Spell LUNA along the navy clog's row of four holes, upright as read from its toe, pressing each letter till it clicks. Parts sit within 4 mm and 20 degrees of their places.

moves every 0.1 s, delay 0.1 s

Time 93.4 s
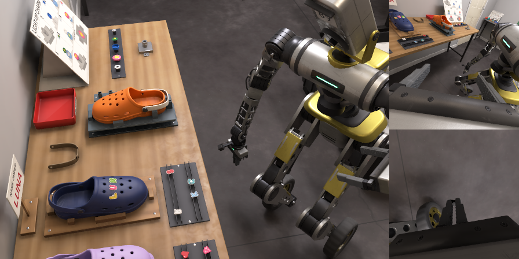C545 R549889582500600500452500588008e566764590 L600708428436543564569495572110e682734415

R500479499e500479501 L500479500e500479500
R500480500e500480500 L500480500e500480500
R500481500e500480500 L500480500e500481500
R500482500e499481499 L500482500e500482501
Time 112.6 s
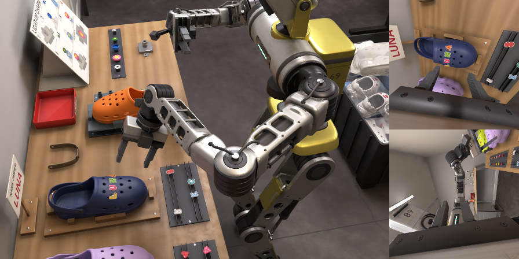C545 R494675514519483403495598482027e537705610 L457715434457589485589545508066e523669384

L506495497508503505500
L502498499504501502500
hold
L500500500
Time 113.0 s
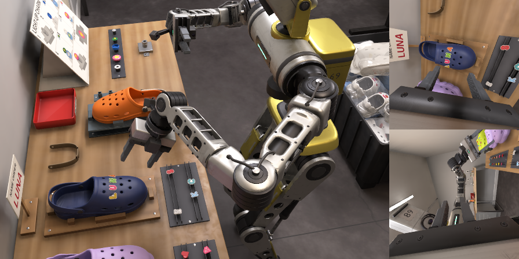C545 R494675514519483403495598482027e537705610 L458713434452587493587548510066e528670380

hold
hold
hold
hold
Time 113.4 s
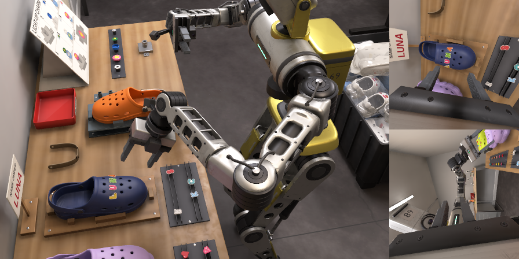C545 R494675514519483403495598482027e537705610 L459713434452588493587548510066e528670380

hold
hold
hold
hold
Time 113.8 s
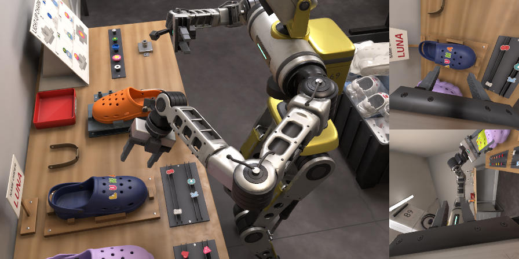C545 R494675514519483403495598482027e537705610 L459713434452588493587548510066e528670380

done
